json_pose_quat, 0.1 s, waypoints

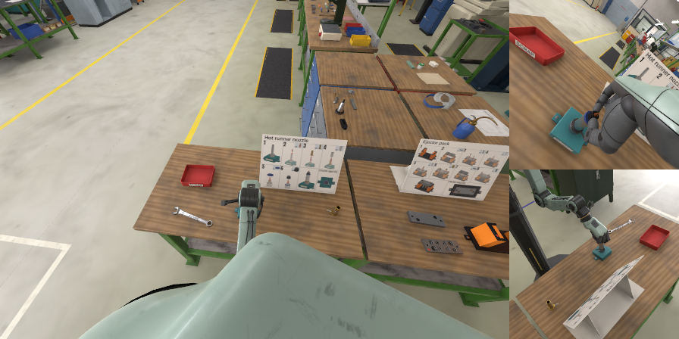R 303 -450 122, 0 0 -100, 44 -90 0, 5, tips 22 38 128, 24 71 131, 8 54 76, -13 51 67. Base. Head -62 52. Camera 64 -67 926, 29 -54 -79, -88 -47 0
{"arm": {"position": [0.303, -0.450, 0.122], "rotation": [0.000, 0.974, 0.226, -0.001], "gripper": 0.005, "thumb": [0.022, 0.038, 0.128], "index": [0.024, 0.071, 0.131], "middle": [0.008, 0.054, 0.076], "ring": [-0.013, 0.051, 0.067]}, "base": [0.000, 0.000, 0.000], "head": [-1.083, 0.906]}

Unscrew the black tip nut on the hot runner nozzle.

{"arm": {"position": [0.305, -0.451, 0.121], "rotation": [0.001, 0.883, 0.470, -0.001], "gripper": 0.000, "thumb": [0.022, 0.043, 0.126], "index": [0.025, 0.064, 0.127], "ring": [-0.013, 0.050, 0.068]}, "head": [-1.076, 0.907]}
